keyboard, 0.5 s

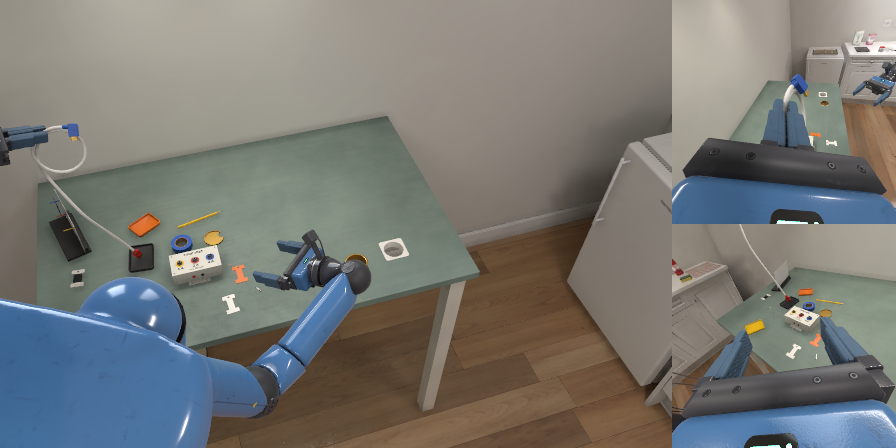R -145 1132 923, -84 31 44, 47 0 88, 94. L -633 868 1060, 83 21 52, 47 26 -85, 6. Base. Camera 1402, 0 74 68, 100 0 0

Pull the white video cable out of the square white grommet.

L> d15 f62 s60 k6 q1 j3 x6
